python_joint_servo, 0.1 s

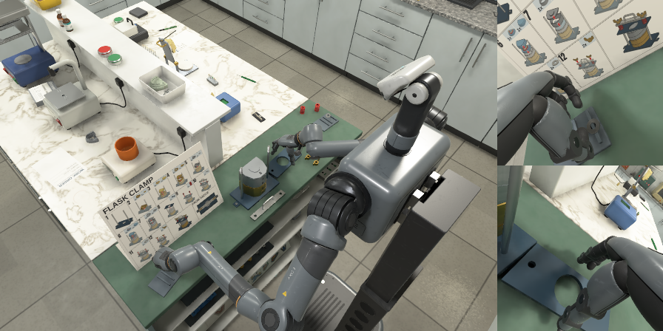R joints 6 35 -43 105 4 -56 50, 516 -143 941, 0 4 -100, 99 10 0, 87, tips 17 -3 125, 28 100 125, 6 102 125, -13 40 66. L joints -20 51 -3 100 34 -40 25, 447 512 944, 0 0 -100, -98 -21 0, 17, tips 17 -23 107, 26 -70 109, 6 -44 75, -13 -40 67. Torso joints 867. Base. Camera -144 700 2180, 46 -44 -78, -69 -72 0
right.servo_j([0.109, 0.610, -0.750, 1.829, 0.062, -0.976, 0.864])
right.gripper.move(0.087)
right.move_thumb(0.017, -0.003, 0.125)
right.move_index(0.028, 0.100, 0.125)
right.move_middle(0.006, 0.102, 0.125)
right.move_ring(-0.013, 0.040, 0.066)
left.servo_j([-0.349, 0.891, -0.055, 1.738, 0.592, -0.693, 0.430])
left.gripper.move(0.017)
left.move_thumb(0.017, -0.023, 0.107)
left.move_index(0.026, -0.070, 0.109)
left.move_middle(0.006, -0.044, 0.075)
left.move_ring(-0.013, -0.040, 0.067)
torso.move(0.867)
base.move(0.000, 0.000, 0.000)

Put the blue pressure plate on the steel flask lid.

right.servo_j([0.109, 0.609, -0.748, 1.827, 0.061, -0.974, 0.866])
right.gripper.move(0.074)
right.move_thumb(0.017, 0.011, 0.127)
right.move_index(0.028, 0.093, 0.126)
right.move_middle(0.006, 0.094, 0.125)
right.move_ring(-0.013, 0.040, 0.063)
left.servo_j([-0.347, 0.891, -0.056, 1.737, 0.591, -0.694, 0.430])
left.move_index(0.026, -0.069, 0.109)
left.move_ring(-0.013, -0.040, 0.066)
